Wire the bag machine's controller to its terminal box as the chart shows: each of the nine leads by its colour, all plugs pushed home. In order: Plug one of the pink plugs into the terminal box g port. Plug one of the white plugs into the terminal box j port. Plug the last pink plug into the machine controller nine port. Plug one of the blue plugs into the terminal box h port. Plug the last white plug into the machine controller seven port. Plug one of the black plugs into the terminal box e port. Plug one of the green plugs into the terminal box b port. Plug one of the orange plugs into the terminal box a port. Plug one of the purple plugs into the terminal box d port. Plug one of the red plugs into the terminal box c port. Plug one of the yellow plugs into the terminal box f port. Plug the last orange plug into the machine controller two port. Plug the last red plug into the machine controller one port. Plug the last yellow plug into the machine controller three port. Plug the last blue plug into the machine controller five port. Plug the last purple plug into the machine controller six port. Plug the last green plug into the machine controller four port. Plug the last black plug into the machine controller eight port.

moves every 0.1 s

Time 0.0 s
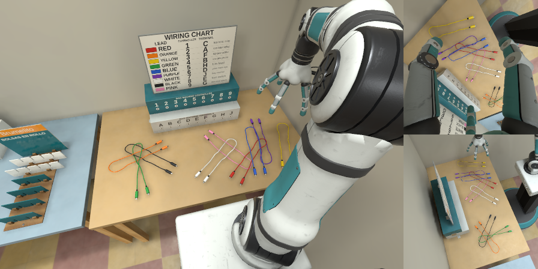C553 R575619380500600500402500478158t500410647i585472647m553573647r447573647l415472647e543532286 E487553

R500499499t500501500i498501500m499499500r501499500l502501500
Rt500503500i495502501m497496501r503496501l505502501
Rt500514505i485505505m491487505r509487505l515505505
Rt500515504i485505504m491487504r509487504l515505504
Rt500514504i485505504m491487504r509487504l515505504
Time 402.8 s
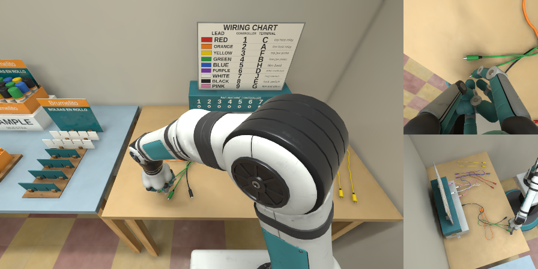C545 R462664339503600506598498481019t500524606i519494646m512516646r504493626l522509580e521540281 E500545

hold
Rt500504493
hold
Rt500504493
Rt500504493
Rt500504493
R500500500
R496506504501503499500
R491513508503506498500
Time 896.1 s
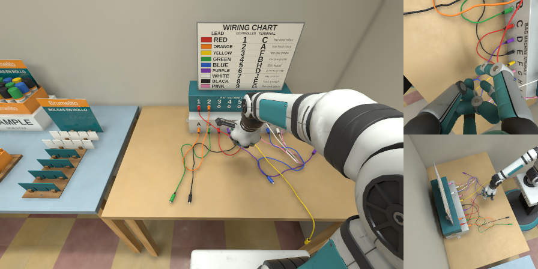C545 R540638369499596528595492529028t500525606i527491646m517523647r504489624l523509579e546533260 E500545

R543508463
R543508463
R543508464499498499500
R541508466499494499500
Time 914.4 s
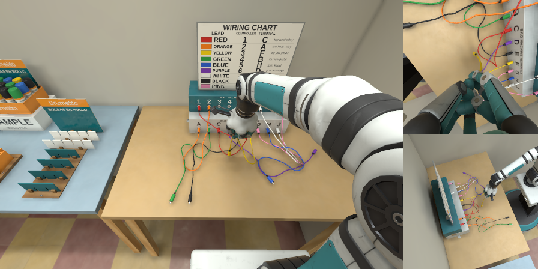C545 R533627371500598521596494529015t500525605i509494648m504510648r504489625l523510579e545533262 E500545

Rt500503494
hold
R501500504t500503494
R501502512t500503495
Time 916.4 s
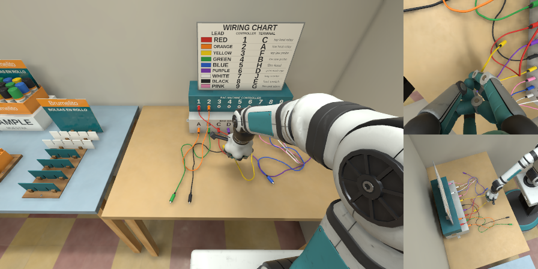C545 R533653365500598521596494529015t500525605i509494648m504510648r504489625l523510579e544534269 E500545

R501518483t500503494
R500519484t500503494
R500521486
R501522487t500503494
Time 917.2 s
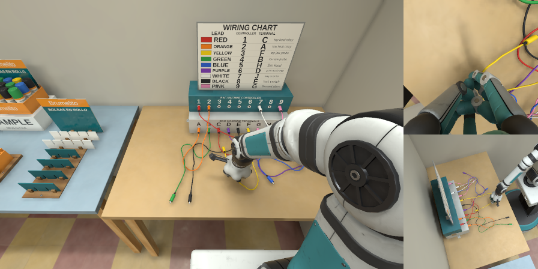C545 R533669355500598521596494529015t500525605i509494648m504510648r504489625l523510579e544534272 E500545

Rt500503493r508494488
Rt500503494
hold
Rt500503495
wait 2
R502502494t500503494
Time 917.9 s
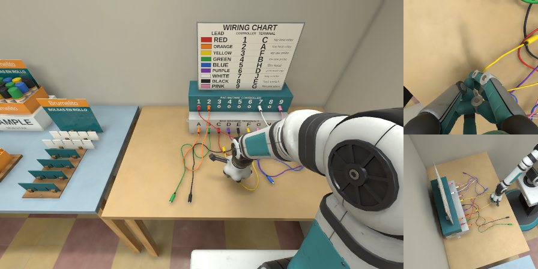C545 R533669355500598521596494529015t500525605i509494648m504510648r504489625l523510579e544534272 E500545

R503506489t500503493
R504509487t500503494
R503510489
R502511491t500503495
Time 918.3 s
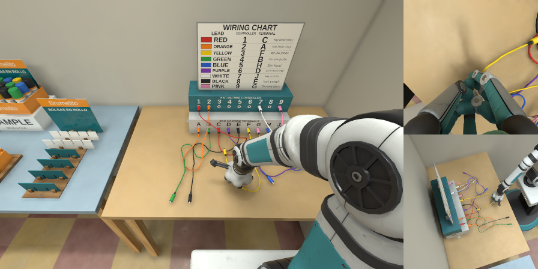C545 R534673350500598521596494529015t500524606i509494648m504510648r504489625l524509579e544534272 E500545

R502511492
R502507495t500504494
Rt500503494
Rt500503493
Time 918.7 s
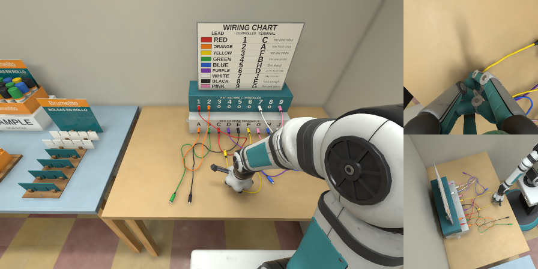C545 R534676348500598521596494529015t500525605i509494648m504510648r504489625l523510579e544534273 E500545

Rt500503494
hold
Rt500503495
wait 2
Rt500503493i507500501m506504500
hold
Rt500503494i507500501m506504501
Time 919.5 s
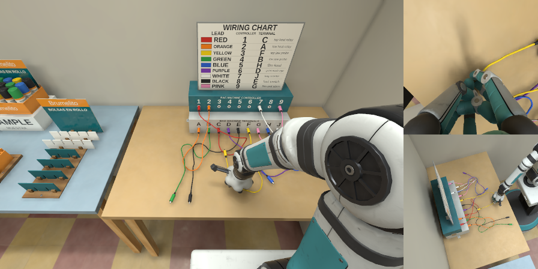C545 R534676348500598521596494529018t500525605i513494648m508513648r504489625l523510579e544534273 E500545

Ri507500500m505505500
Rt500503495i507499500m504505500
Ri507499500m504505500
Rt500504494i506498500m504505500
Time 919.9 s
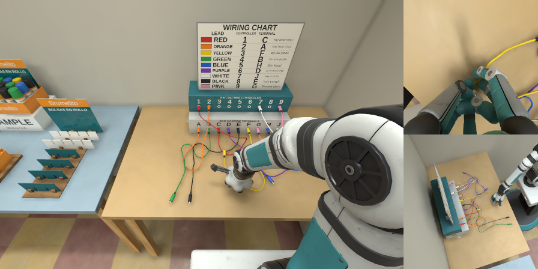C545 R534676348500598521596494529023t500524607i520494648m513518648r504489624l524509579e544534273 E500545

Ri506498500m503504499
Ri504498499
Ri502499499m501501499
hold
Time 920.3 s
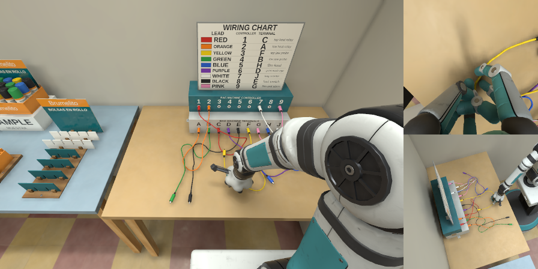C545 R534676348500598521596494529026t500525606i525492647m516521647r504489625l523509579e544534273 E500545

Rt500503494
R501498500
R501490500
R501482502
R501483513501499500500
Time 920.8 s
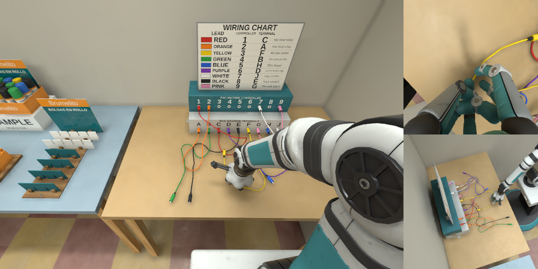C545 R534671350500598521595493529026t500525607i525492647m516521647r504489624l524509579e544534270 E500545

R502489525502499500500
R502495532503499500500
R503499534503498500500
R503500534503498500500
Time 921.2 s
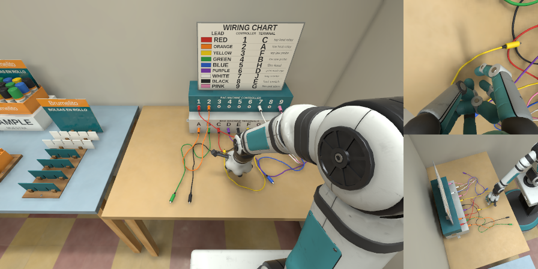C545 R535669364500597525595492531026t500525606i525492647m516521647r504489625l523509579e544535276 E500545

R502500534504499500500
R502500533504499500500
R502500531504498500500
R502500526
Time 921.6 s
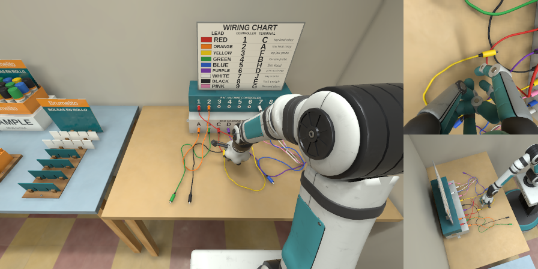C545 R536670378499596530594491533026t500525607i525492647m516521647r504489625l523509579e543538287 E500545

R502499518502499501500
R502499509
R501499502501500500500
R501499499
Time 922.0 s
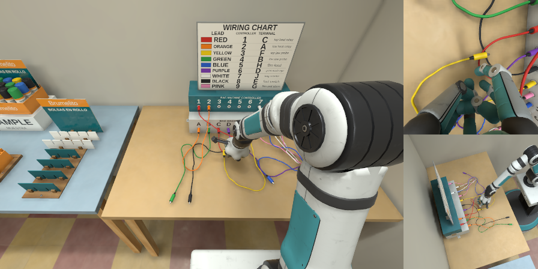C545 R536670382499595531594491533026t500525606i525492647m516521647r504489625l523509579e543539290 E500545

hold
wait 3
Ri495502500m496495500
hold
Ri495502500
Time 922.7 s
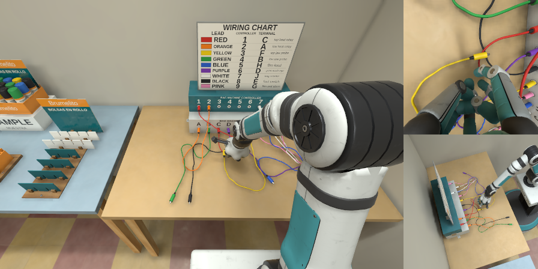C545 R536670382499595531594491533023t500524608i521493647m513518647r504489624l524509579e543539290 E500545

hold
hold
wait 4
R494501500500504500500
R488504500500509500500
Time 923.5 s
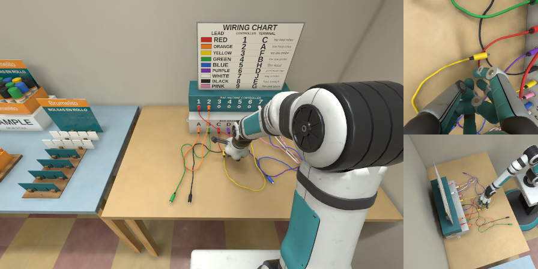C545 R535670382499595531595491531022t500525607i519494647m512516647r504489624l523509579e542539290 E500545

R485505500500511500500
R485505500499511500500
R486506500499511500500
R487508500500510501500
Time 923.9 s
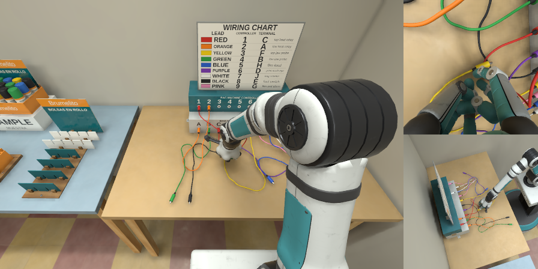C545 R528673383505596529598490515022t500525605i519494647m512516647r504489625l523509579e539541294 E500545

R492511500500506501500
R498512499
R501508499
hold
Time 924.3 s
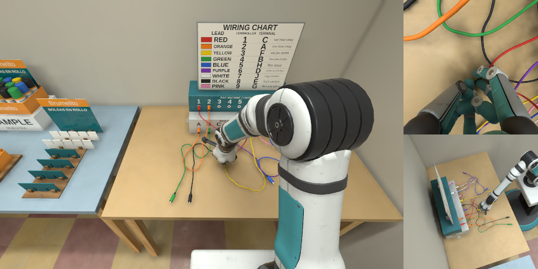C545 R526678383506596529599491509022t500525606i519494647m512516647r504489625l523509579e537543297 E500545

hold
hold
hold
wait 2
R501499500
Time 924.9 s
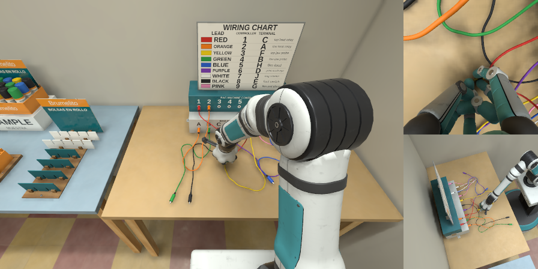C545 R526678383506596529599491509022t500525606i519494647m512516647r504489625l523509579e537543297 E500545

R501499502
R502499503
R502499504
R502499504
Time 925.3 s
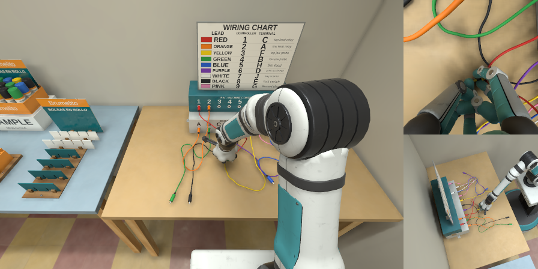C545 R526678385506596529599491509022t500525607i519494647m512516647r504489624l523509579e537543298 E500545

R501499504
R501499503
R502499503
R502499502
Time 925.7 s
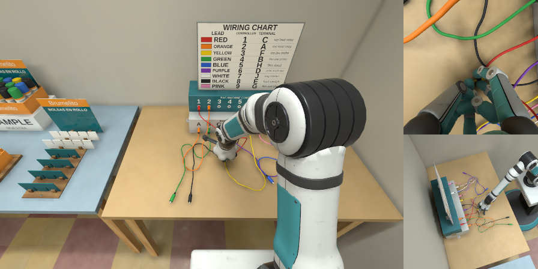C545 R527678386506596529599491509022t500525605i519494647m512516647r504489625l523509579e537544299 E500545

hold
hold
R500499498
hold
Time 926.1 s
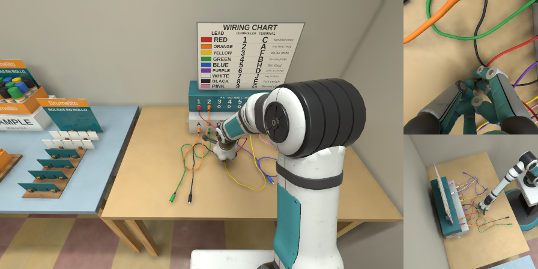C545 R527678386506596529599491509022t500525607i519494647m512516647r504489624l523509579e537544300 E500545

R501499498
hold
hold
hold
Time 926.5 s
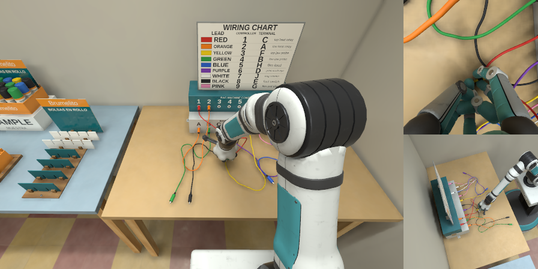C545 R527678386506596529599491509022t500525605i519494647m512516647r504489625l523509579e537544299 E500545

hold
hold
R502499500500496500500
R503499500500494500500
R502499500500496500500
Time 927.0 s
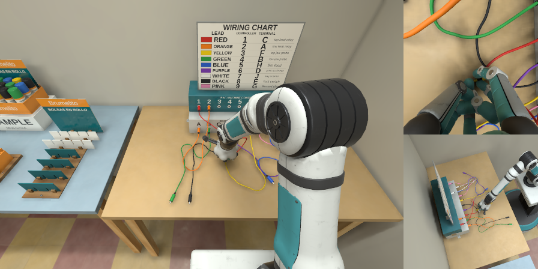C545 R527678386504596529598491515022t500525607i519494647m512516647r504489624l523509579e538544299 E500545

hold
hold
hold
Ri494502500m496495500
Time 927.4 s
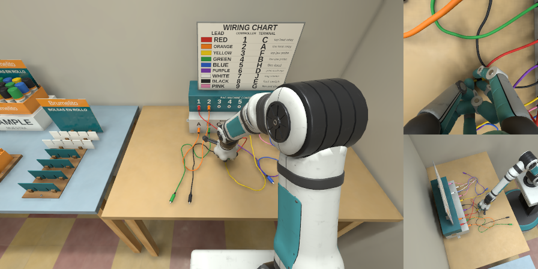C545 R527678386504596529598491515022t500525606i519494647m512516647r504489625l523509579e538544299 E500545

hold
Ri494502500m496495500
Ri494502500m497494499
R501500499i494503499m497494499
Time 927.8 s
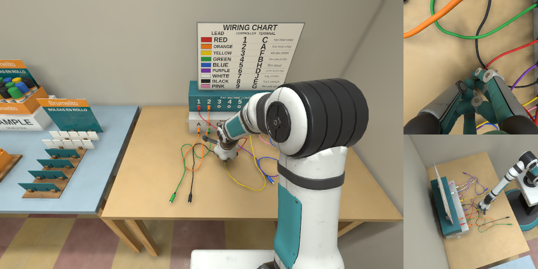C545 R527677387504596529598491515019t500525606i514495648m508513648r504489625l523509579e538544299 E500545

Ri494503499m498493499
Ri494504499m499492499
Ri493506497m500490498
Rt500503493i490508495m499487495
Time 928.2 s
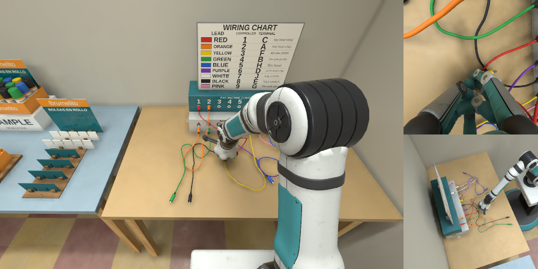C545 R527677387504595529598491515018t500525605i512494649m507512650r504489625l523510579e538544299 E500545

Ri489510493m498484492
Rt500503494i490511493m500484493
Ri492512494m501484493
Rt500503495i494513494
R501501498
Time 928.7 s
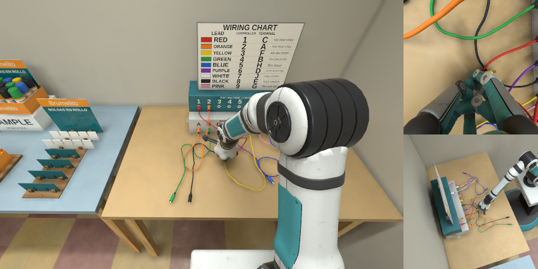C545 R527677387504595529598491515017t500525605i511495649m506511649r504489625l523509579e538544299 E500545

R501499498i495512495m502485493
R501495498t500503493
R501491498i495513494
R501487499
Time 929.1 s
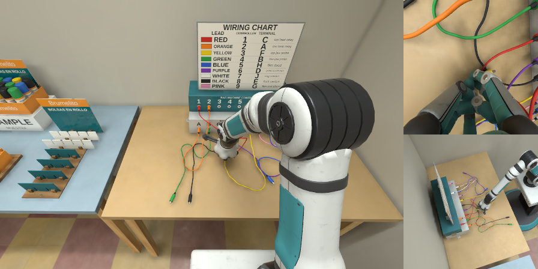C545 R527675386504596529598491515017t500525605i511494648m506511648r504489625l523510579e538543298 E500545

R501486499
R501489499
R501492499
hold
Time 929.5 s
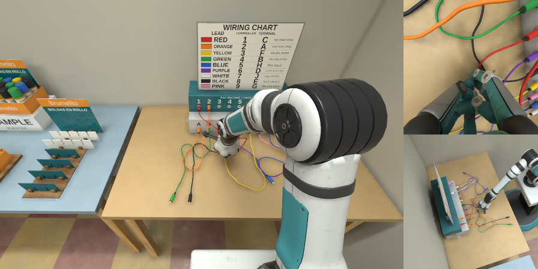C545 R527671386504596529598491515017t500524604i511494648m506511648r504489625l523509579e539541295 E500545

hold
hold
hold
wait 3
R500488503500499500500
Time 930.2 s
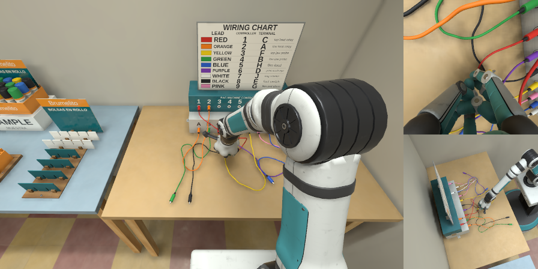C545 R527670386504596529598491516017t500524604i511494648m506511648r504489625l523509579e539541295 E500545

R499477506500498500500
R499470508499497500500
R498467510499497500500
R497467514499496500500
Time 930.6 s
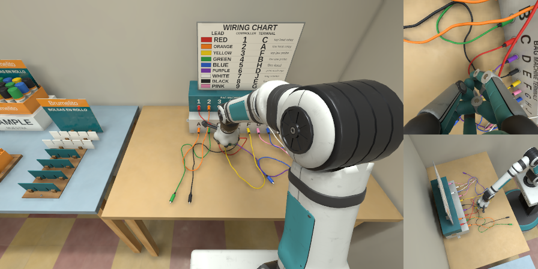C545 R526657391503596528598491520017t500524605i511494648m506511648r504489625l523509579e540540291 E500545

R496468518499496501500
R496472522499497500500
R496477526499497500500
R495482530499497500500
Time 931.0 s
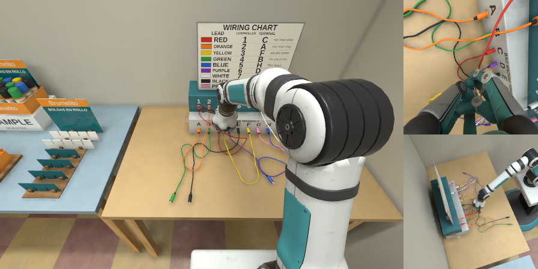C545 R524646402501596526596492525017t500524604i511494648m506511648r504489625l523509579e539541294 E500545

R496487532499498500500
R497494534
R499499535
R500501535
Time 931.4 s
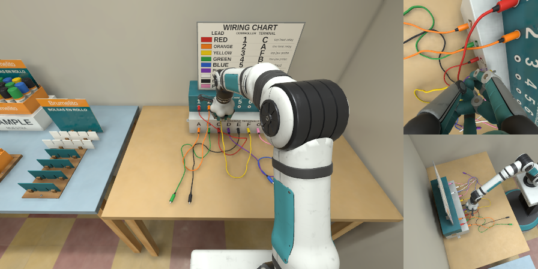C545 R522644417501597525596492527017t500524606i511494648m506511648r504489624l524509579e538547305 E500545

R500502533
R501502526
R501501518
R501500509
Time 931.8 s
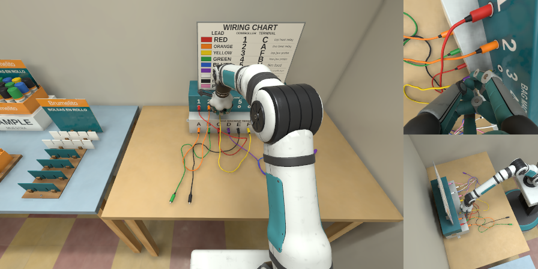C545 R522646428501597525596492526017t500525604i511494648m506511648r504489625l523509579e537555315 E500545

hold
hold
hold
hold
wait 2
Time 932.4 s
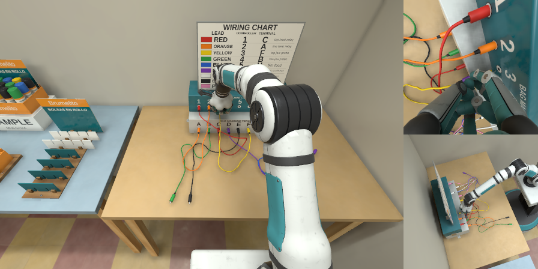C545 R522646428501597526596492526017t500524604i511494648m506511648r504489625l523509579e537555316 E500545

R502499503500498500500
R502500507
R502500505
hold
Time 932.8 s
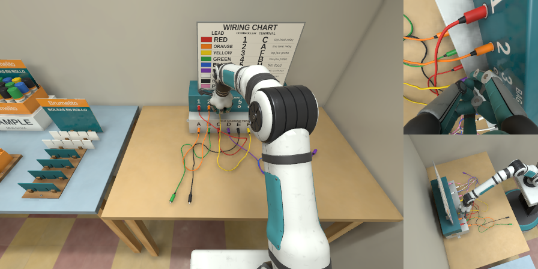C545 R522646430501597526596492528017t500524605i511494648m506511648r504489625l523509579e537557317 E500545

R501498498501499501500
hold
R501499499500500500500
hold
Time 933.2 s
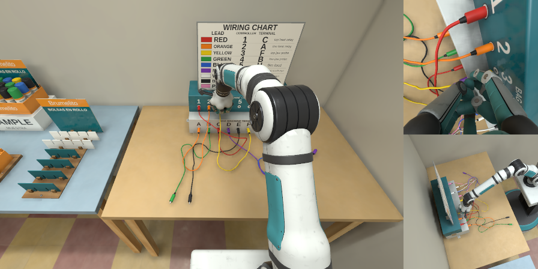C545 R522646430500597526595492529017t500525604i511494648m506511648r504489625l523510579e537556317 E500545

hold
hold
R501498500
R501499501
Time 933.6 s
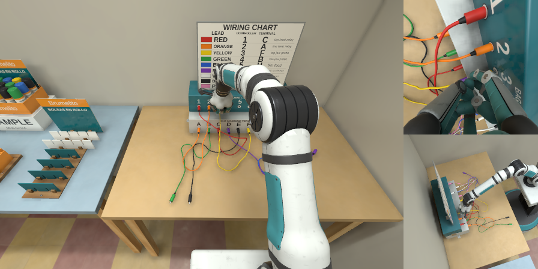C545 R522646431500597526595492529017t500524605i511494648m506511648r504489625l523509579e537557317 E500545

R501499502
R501499502
R501499502
R501499502
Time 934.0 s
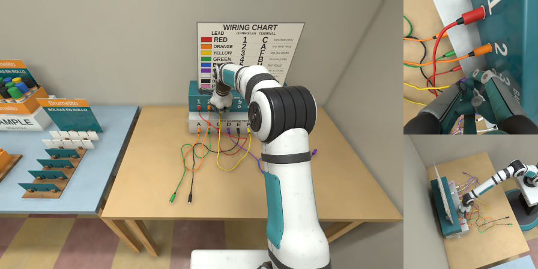C545 R522646432500597526595492529016t500525605i510494647m505510647r504489625l523509579e537557318 E500545

hold
hold
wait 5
Rt500503494i495507499m501493499
Rt500503495i496509499m502491499
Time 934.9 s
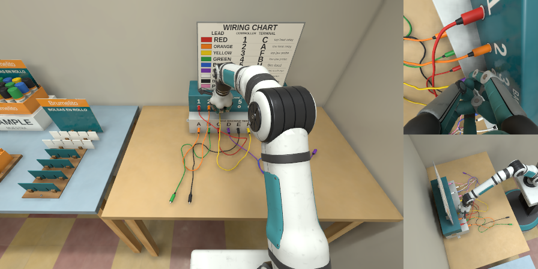C545 R522646432500597526595492529016t500524606i509494648m504511648r504489624l524509579e537558319 E500545

Ri497512499m504489499
Ri495513497m504487497
Rt500503494i493513495m502485495
Rm503486494
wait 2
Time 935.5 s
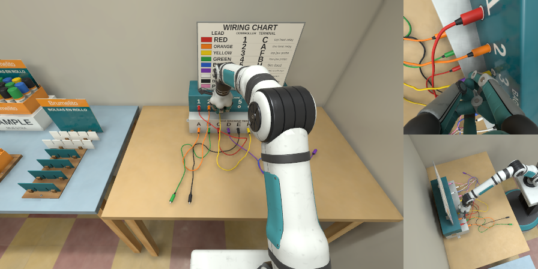C545 R522646432500597526595492529015t500525605i508494649m503510648r504489625l523509579e537558318 E500545

hold
R501499501
R502499502
R502499503
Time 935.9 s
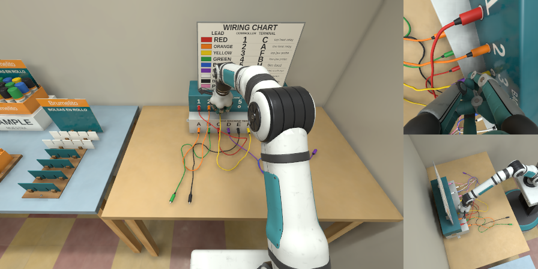C545 R523646432500597526595492529015t500524604i506494648m502510648r504489625l523510579e537558319 E500545

R501499504
R501499503
Ri507506501m507494498
Rt500503494i510508501m509494498
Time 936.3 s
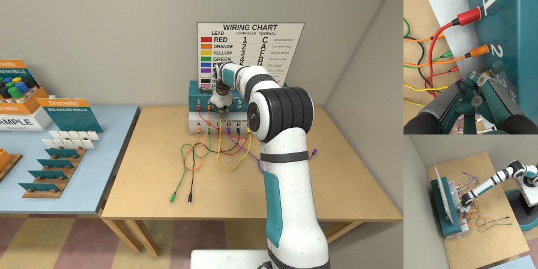C545 R523646433500597525595492529015t500524606i506493647m501510647r504489624l524509579e537559320 E500545

Rt500504495m509494499
Ri510508501m508493498
R501499502502500500500t500503493i507509500m507492499
R501499504503500500500t500503493i504510500m507491499
